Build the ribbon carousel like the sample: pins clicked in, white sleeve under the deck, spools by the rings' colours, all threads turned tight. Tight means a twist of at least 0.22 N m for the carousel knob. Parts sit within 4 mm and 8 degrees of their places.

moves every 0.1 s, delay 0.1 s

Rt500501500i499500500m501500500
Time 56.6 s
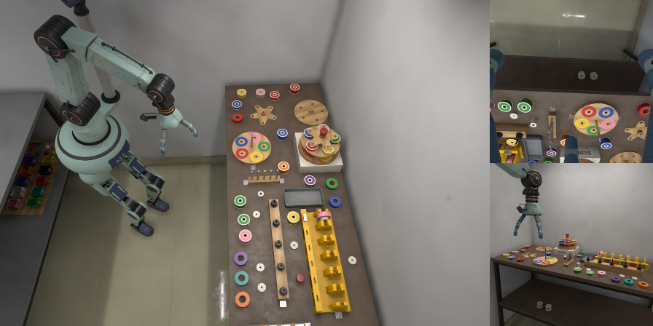C555 R433743452500600500542500591142t500418647i571541647m429541647e356650480

Rt500512500i490494500m510494500
R500501500
R500502500t500510499i491495499m509495499
Rt500507499i491495499m509495499
Rt500506500i490495500m510495500
Rt500505500i490494500m510494500
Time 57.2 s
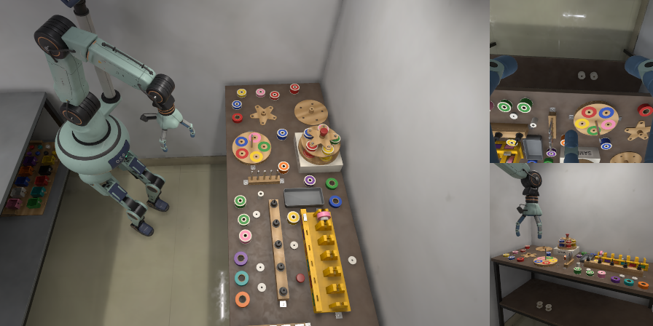C555 R433744452500600500542500591115t500433646i556533646m444533646e356650480

Rt500506500i489494500m511494500
Rt500507500i490494500m510494500
Rt500508500i490494500m510494500 B502501502
Rt500508500i490494500m510494500 B509502507
Rt500509500i490494500m510494500 B519505514
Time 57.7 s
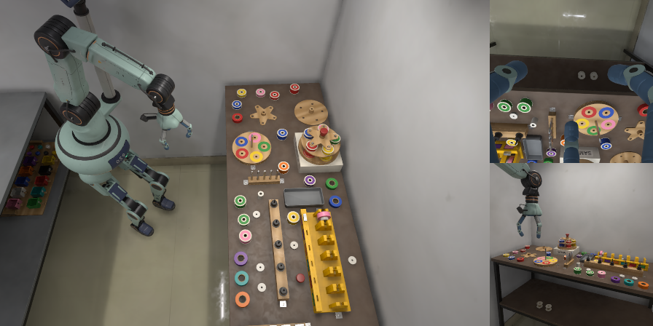C555 R434744453501600500542500591085t500444647i541524647m459524647e357650479

Rt500509500i490494500m510494500 B530508522
Rt500511500i490494500m510494500 B539512529
Rt500512500i489494500m510494500 B546514535
Rt500512500i489494500m511494500 B551516540
Rt500512500i489494500m511494500 B556517544
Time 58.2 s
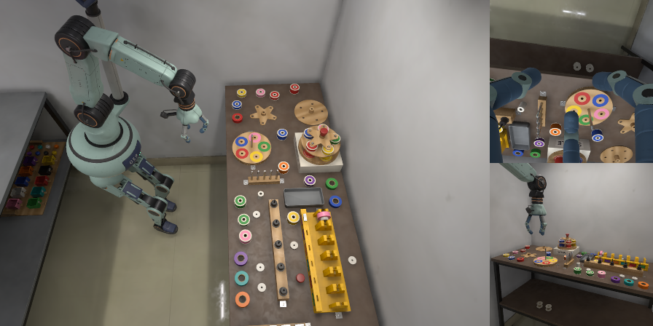C555 R458744461501600499532500595051t500460647i526515647m474515647e381650479

Rt500512500i494496500m509495500 B560519546
Rt500512500i495497500m505497500 B563520548
Rt500512500i497498500m503498500 B564520549
Rt500503499i494496498m506497498 B563519548
Rt500509496i485491493m514492493 B561519547
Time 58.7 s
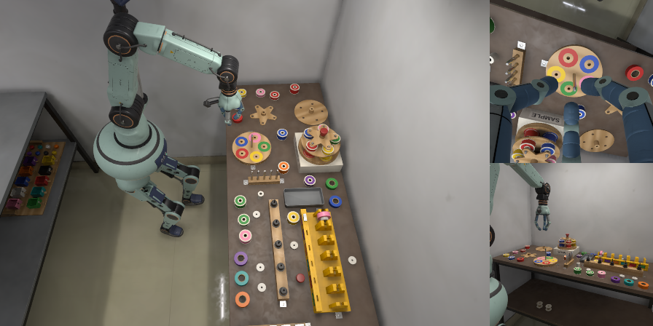C555 R496744480500600500514500599024t500479647i517510647m484509647e417650484

Rt500503499i497498498m503498498 B556518544
Rt500508498i493496497m507496497 B550516539
Rt500499503i508505504m492504504 B543513534
Rt500499500i501501501m498501501 B535510527
Rt500497502i507504503m493504503 B527508520
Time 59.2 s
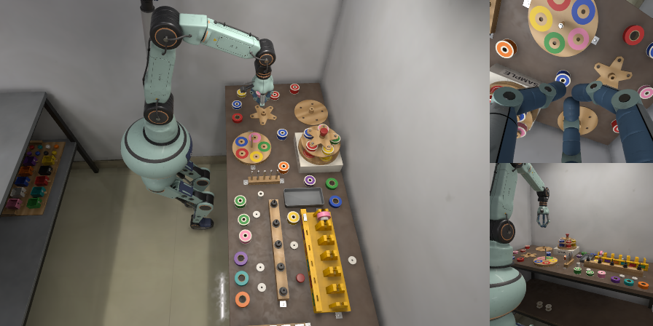C555 R525744501500600499499501600011t500484646i511506645m490506645e444650493

B517505513
hold
hold
hold
hold
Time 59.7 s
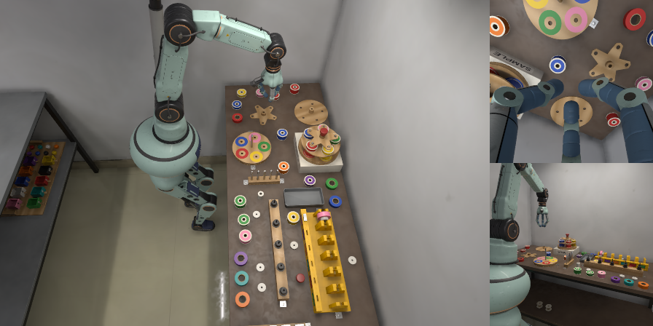C555 R530744506501600500496500600020t500482647i515509646m485509646e448650495

hold
hold
hold
hold
hold
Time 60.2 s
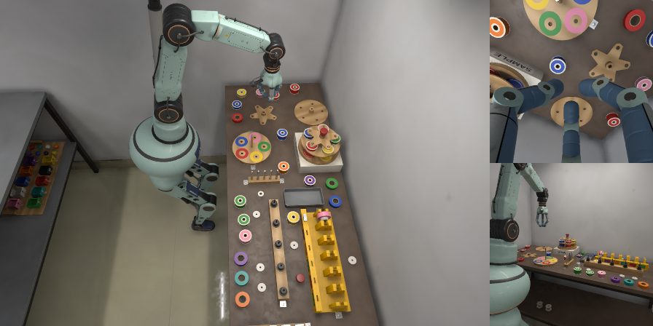C555 R530744506501600500496500600020t500482647i515509646m485509646e448650495

R501502495500501500500
R502506489500503500500
R503511478500507500500
R504517466500510500500
R506521458500512500500
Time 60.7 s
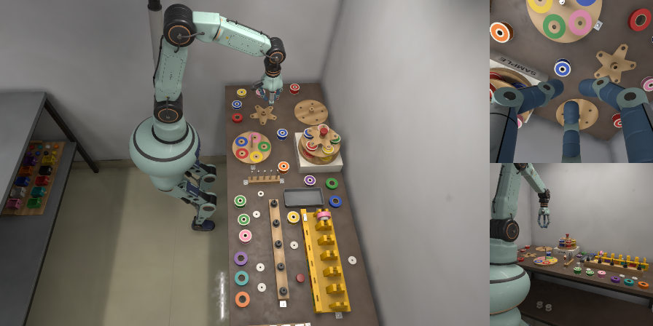C555 R531747499500600500503500600020t500482647i515509646m485509646e451651493

R507523454500513500500
R507524451500513500500
R507524451499514500500
R507524451499514500500
R507524451499514500500
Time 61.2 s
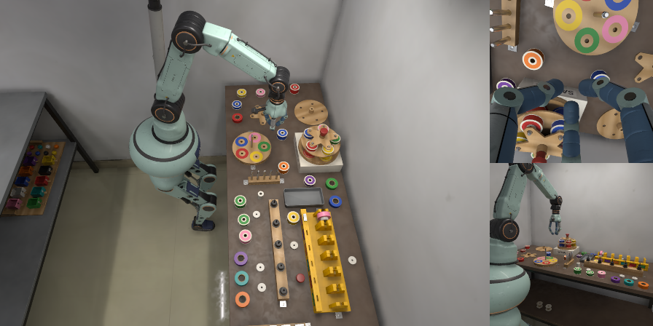C555 R534760473500600500528500596020t500482647i515509646m485509646e461655487

R507524451499514500500
R507524452499514500500
R507523455499513500500
R505522461500511500500
R504521472500508499500
